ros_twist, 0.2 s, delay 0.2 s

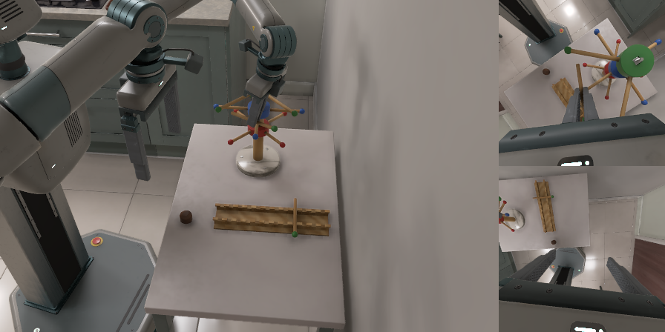R 498 -156 482, 0 0 -100, 0 -100 0, 128. L 569 225 281, -24 5 -97, 24 97 -1, 8. Base. Camera 861 -749 1082, -22 69 -69, 95 30 0

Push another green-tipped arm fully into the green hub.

right_twist: {linear: {x: 0.000, y: 0.000, z: 0.000}, angular: {x: 0.00, y: 0.00, z: 0.00}}
right_gripper: {position: 0.128}
left_twist: {linear: {x: 0.046, y: 0.135, z: 0.072}, angular: {x: -0.02, y: 0.00, z: 0.74}}
left_gripper: {position: 0.000}
cmd_vel: {linear: {x: 0.000, y: 0.000}, angular: {z: 0.00}}
